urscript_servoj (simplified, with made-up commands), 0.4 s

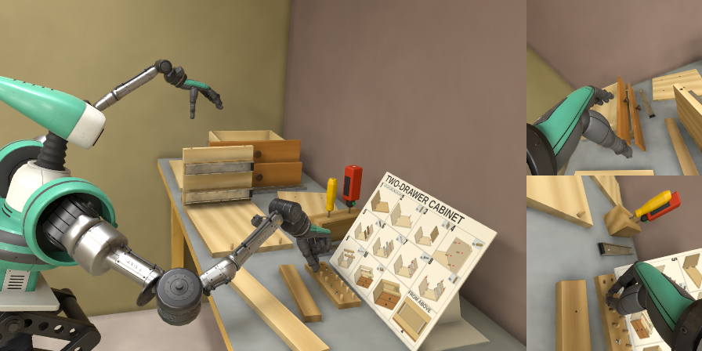R joints 63 57 -24 89 58 -69 -19, 666 -412 32, 20 -27 -94, 90 44 7, 0, tips 15 35 125, 17 53 126, 6 44 65, -10 41 58, -21 41 53. L joints 135 39 -85 47 95 -68 6, 744 314 317, 24 -18 -95, -96 7 -26, 96, tips 15 12 123, 21 -106 124, 4 -106 125, -13 -107 122, -28 -104 102. Torso joints 116. Base. Camera -184 -1273 646, 58 76 -30, 80 -59 5
right: servoj([1.0942, 0.9977, -0.4172, 1.5533, 1.0094, -1.2097, -0.3332])
right: rq_move(255)
right: set_thumb([0.015, 0.035, 0.125])
right: set_index([0.017, 0.053, 0.126])
right: set_middle([0.006, 0.044, 0.065])
right: set_ring([-0.010, 0.041, 0.058])
right: set_little([-0.021, 0.041, 0.053])
left: servoj([2.3516, 0.6860, -1.4852, 0.8136, 1.6594, -1.1840, 0.1108])
left: rq_move(0)
left: set_thumb([0.015, 0.012, 0.123])
left: set_index([0.021, -0.106, 0.124])
left: set_middle([0.004, -0.106, 0.125])
left: set_ring([-0.013, -0.107, 0.122])
left: set_little([-0.028, -0.104, 0.102])
set_torso([0.116])
set_base([0.000, 0.000, 0.0000])

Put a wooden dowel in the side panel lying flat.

right: servoj([1.1164, 0.9946, -0.4178, 1.5502, 1.0116, -1.2301, -0.3352])
right: set_thumb([0.016, 0.044, 0.122])
right: set_index([0.018, 0.050, 0.124])
right: set_ring([-0.010, 0.042, 0.057])
right: set_little([-0.021, 0.040, 0.053])
